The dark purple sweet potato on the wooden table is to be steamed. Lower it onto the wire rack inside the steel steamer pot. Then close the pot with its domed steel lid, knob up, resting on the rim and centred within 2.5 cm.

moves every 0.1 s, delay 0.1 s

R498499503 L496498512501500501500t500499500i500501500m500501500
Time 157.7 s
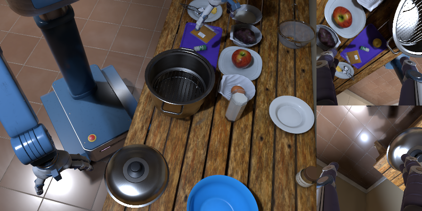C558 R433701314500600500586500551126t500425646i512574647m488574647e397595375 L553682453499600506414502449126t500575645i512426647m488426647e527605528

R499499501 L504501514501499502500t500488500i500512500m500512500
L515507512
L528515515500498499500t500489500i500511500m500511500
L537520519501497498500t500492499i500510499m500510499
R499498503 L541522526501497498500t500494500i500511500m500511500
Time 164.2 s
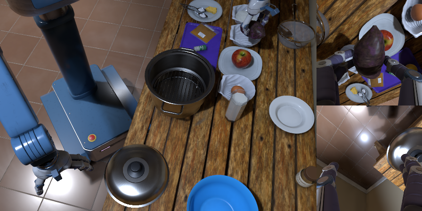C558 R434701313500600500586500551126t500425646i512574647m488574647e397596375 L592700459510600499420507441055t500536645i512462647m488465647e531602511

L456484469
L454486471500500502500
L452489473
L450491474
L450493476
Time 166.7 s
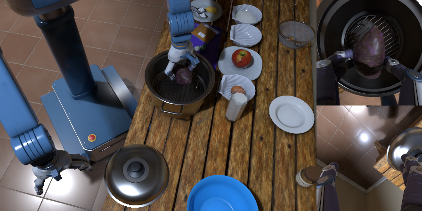C558 R434701313500600500586500551126t500425646i512574647m488574647e397596375 L522712413506600499420504441055t500536645i512462647m488465647e501578451

L501524505
L501519504
L501515504
L500510505
L500506505
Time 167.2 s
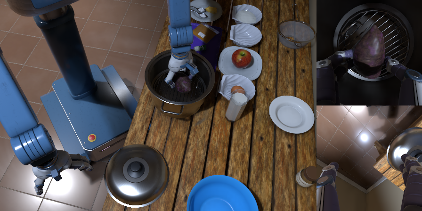C558 R434701313500600500586500551126t500425646i512574647m488574647e397596375 L522721413506600499420504441055t500536645i512462647m488465647e503586446

L500502504
hold
hold
hold
hold
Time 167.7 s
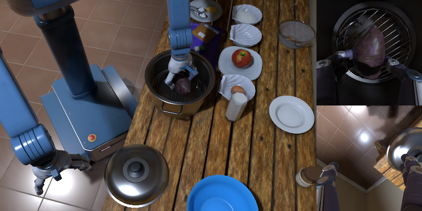C558 R434701313500600500586500551126t500425646i512574647m488574647e397596375 L522722413506600499420504441055t500536645i512462647m488465647e503587445

hold
L501499505
hold
hold
hold
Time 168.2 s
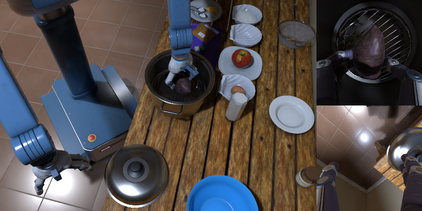C558 R434701313500600500586500551126t500425646i512574647m488574647e397596375 L522722413506600499420504441055t500536645i512462647m488465647e503587445

R495498502 L500501505t500488498i500509499m500510498
R491496501 L500502505t500499500i500501500m500501500
R486494499 Lt500502500i500498500m500498500
R482493499 L500498504t500504500i500496500m500496500
R480493498 L500490504t500509500i500491500m500490500
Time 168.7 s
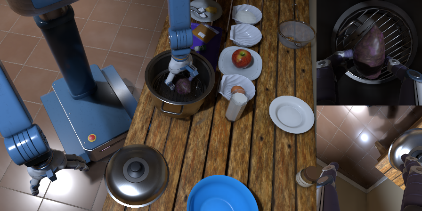C558 R429699312500600500586500551126t500425646i512574647m488574647e393593374 L522723413506600499420504441060t500538646i512460647m488463647e503588445

R480493498 L500479505t500510500
R481493498 L499467505t500507500i500497500m500494500
R483494499 L499458505t500502500
R485495500 L499454505i500502500
R488495500 L500455505
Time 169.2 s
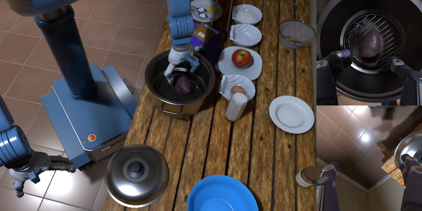C558 R421697311500600501586500552126t500425646i512574647m488574647e387590373 L522706413506600499420504441075t500547646i512454647m488455647e500575454

R490496500 L500463504
R493497500 L501473504
L501486504
R497499501
R498499502
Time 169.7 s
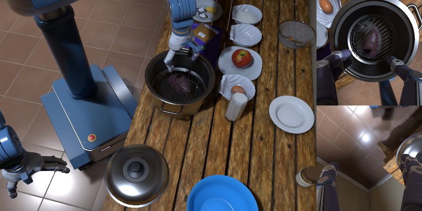C558 R418696310500600500586500552126t500425646i512574647m488574647e385589373 L522694413506600499420504441075t500546646i512455647m488455647e497567460

hold
L500499503
hold
hold
R498498503
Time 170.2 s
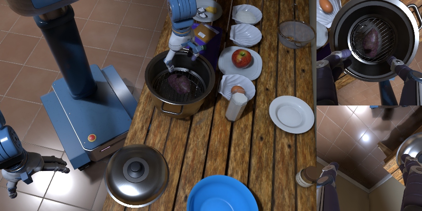C558 R418696310500600500586500552126t500425646i512574647m488574647e385589373 L522694413506600499420504441075t500546646i512455647m488455647e497567460

hold
hold
hold
L501499503500500499500
L504500500499500498500
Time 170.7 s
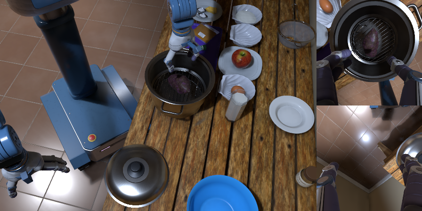C558 R418696310500600500586500552126t500425646i512574647m488574647e385589373 L522694413506600499420505441075t500546646i512455647m488455647e497567460

L509500494498499495500
L515499486496498492500
L521498477493498490500
L524498469490498488500
L524497461488498487500
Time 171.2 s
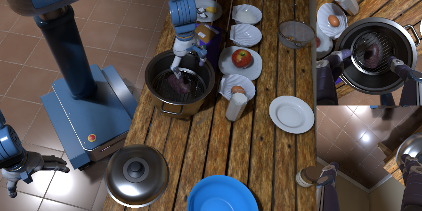C558 R418696310500600500586500552126t500425646i512574647m488574647e385589373 L532694400522597488423510437075t500546646i512455647m488455647e495570455

L520495453485499487500
L514494444481501489500
L503494437479504492500
L489496432477507496500
L472498430477510500500
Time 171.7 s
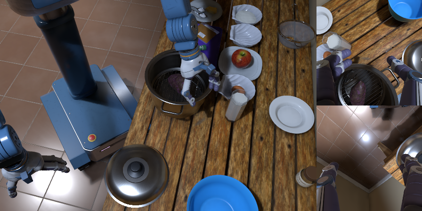C558 R418696310500600500586500552126t500425646i512574647m488574647e385589373 L535690365531584456420499440075t500546646i512455647m488455647e488577442

L456499429478512505500
L439502433480515511500
L423506439485520515500
L421505453492526513500
L430501467497530507500
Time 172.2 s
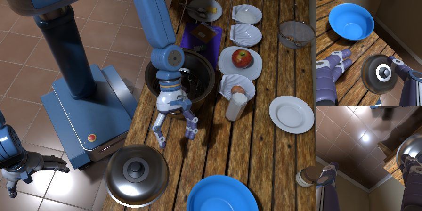C558 R418696310500600500586500552126t500425646i512574647m488574647e385589373 L506691333502574432409473468074t500546646i512455647m488455647e476589429

L443499480501532501500
L455500491503531496500
L461503498506529494500
L468505504509526493500
L476507509510522491500
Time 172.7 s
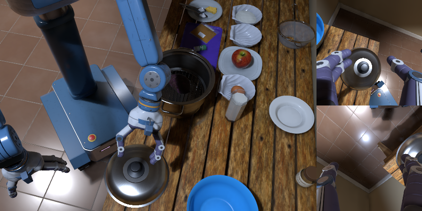C558 R418696310500600500586500552126t500425646i512574647m488574647e385589373 L483692327474581447403479515074t500546646i512455647m488455647e472597424

L485507512511519490500
L491506512511516490500
L496506514511513489500
L499506515510510489500
L501505515509508490500
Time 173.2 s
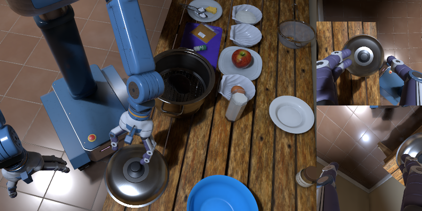C558 R418696310500600500586500552126t500425646i512574647m488574647e385589373 L481696331480593470407492537074t500546646i512455647m488455647e469602421

L501505515508506492500
L501505514506504494500
R498499502 L500504513505502496500
L498504512504501498500
L496503511
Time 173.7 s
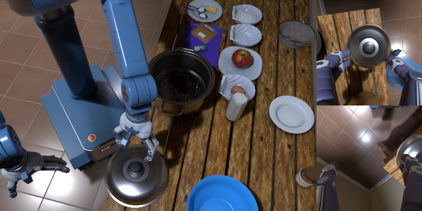C558 R418696310500600500586500552126t500425646i512574647m488574647e385589373 L483697333490597479409500542074t500546646i512455647m488455647e467604421

hold
hold
hold
hold
hold
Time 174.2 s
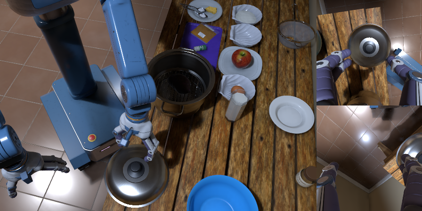C558 R418696310500600500586500552126t500425646i512574647m488574647e385589373 L483697333490597479409500542074t500546646i512455647m488455647e467604421

L495504511
hold
hold
L495503510
R498502502 L495506510
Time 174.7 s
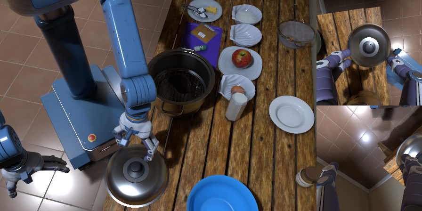C558 R418696310500600500586500552126t500425646i512574647m488574647e385589373 L483697334490597479409500542074t500546646i512455647m488455647e467604421

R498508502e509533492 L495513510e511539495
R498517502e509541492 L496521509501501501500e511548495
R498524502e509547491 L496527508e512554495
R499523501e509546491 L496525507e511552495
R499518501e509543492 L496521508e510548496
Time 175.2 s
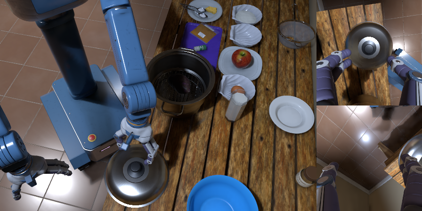C558 R418705310500600501586500552126t500425646i512574647m488574647e386597372 L483707333489597479410499543074t500546646i512455647m488455647e468613420

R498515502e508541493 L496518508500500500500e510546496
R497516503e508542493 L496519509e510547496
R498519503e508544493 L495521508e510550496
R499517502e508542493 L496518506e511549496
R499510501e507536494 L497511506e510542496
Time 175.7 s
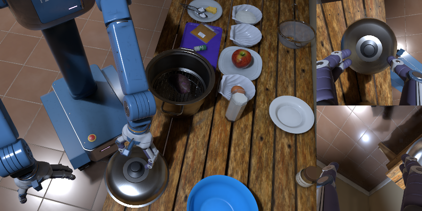C558 R418715310500600500586500552126t500425646i512574647m488574647e386607373 L483717333490597479409500542074t500546646i512455647m488455647e467623420

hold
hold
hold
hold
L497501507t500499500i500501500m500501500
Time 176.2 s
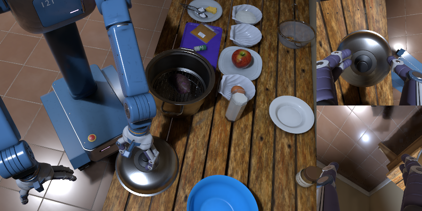C558 R418716310500600500586500552126t500425646i512574647m488574647e385609373 L483717334490597479409500542074t500546646i512455647m488455647e467624421

L501501510502501500500t500489500i500512500m500512500
L505501514503501499500
L510505520506500498500t500489500i500512500m500512500
L512511523508500497500t500498499i500502499m500502499
L508519520508500498500t500491498i500507499m500507499
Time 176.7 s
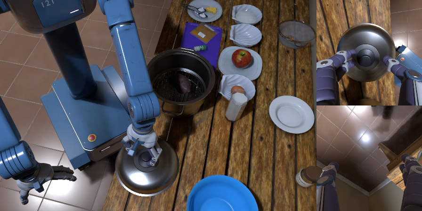C558 R418716310500600500586500552126t500425646i512574647m488574647e385609373 L489720339494599486409500542052t500535645i512466646m488466647e470625421

L502525517507500498500t500498500i500502500m500502500
L498524514505500499500t500490499i500508499m500508499
L495520512t500499501i500501500m500501500
L495516511t500494499i500505499m500505499
L495513511t500502501i500499501m500499501
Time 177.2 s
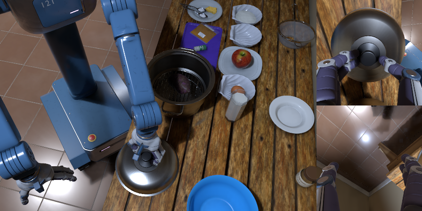C558 R418716310500600500586500552126t500425646i512574647m488574647e385609373 L490729340495599491409500542038t500528645i512472646m488472646e471633419

hold
L495505512502501501500
Lt500502500
Lm500499500
hold
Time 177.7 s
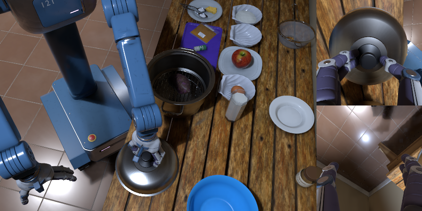C558 R418716310500600500586500552126t500425646i512574647m488574647e385609373 L490730340495599491410499543043t500530646i512471647m488471647e472634419

hold
hold
hold
hold
L495503512t500495500i500505500m500506500
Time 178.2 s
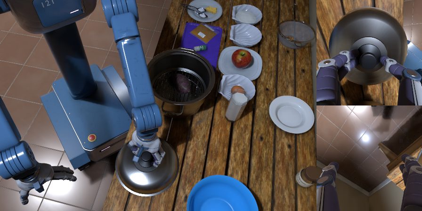C558 R418716310500600500586500552126t500425646i512574647m488574647e385609373 L490730340495599491410499543043t500531645i512471647m488470647e472634419

hold
Lt500495500i500505500
Lt500495500i500505500m500506500
Lt500495500i500505500m500506500
Lt500495500i500505500m500506500
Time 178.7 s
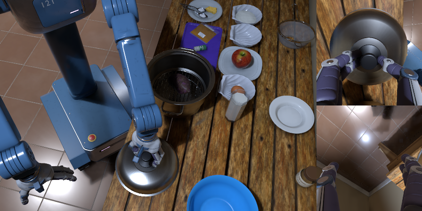C558 R418716310500600500586500552126t500425646i512574647m488574647e385609373 L490730339495599491410500543029t500524645i512478647m488478647e472635419

Lt500495500i500505500m500506500
Lt500501500i500505500m500506500
Lt500501500i500505500m500506500
L495505514t500498499i500501499m500502499
Lt500487496i500506497m500507497
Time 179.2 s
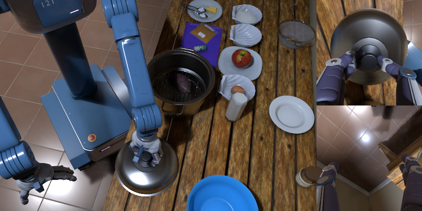C558 R418716310500600500586500552126t500425646i512574647m488574647e385609373 L490729339495599491410500543023t500523646i512483647m488484647e472635419

Lt500477491i500512495m500513494
Lt500472487i500518492m500518492
Lt500475488
L495497514m500518493
L495485513i500517493
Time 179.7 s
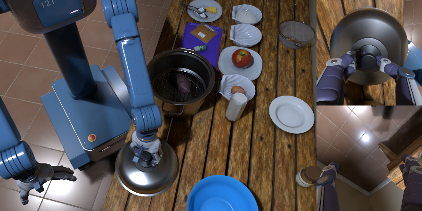C558 R418716310500600500586500552126t500425646i512574647m488574647e385609373 L490729339496599491410500543016t500518644i512485645m488485645e472634419

L495470512501500501500
L495455512
L495446512
L496446513
L499447517501500501500
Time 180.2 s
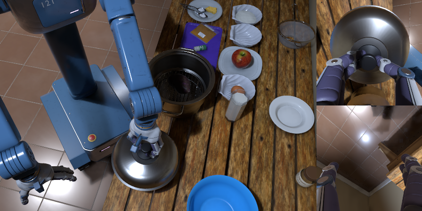C558 R418716310500600500586500552126t500425646i512574647m488574647e385609373 L490704339496599489409501542016t500518644i512485645m488485645e469618423

L504449525
L508458536
L513469546501501500500
L517481551
L520489552
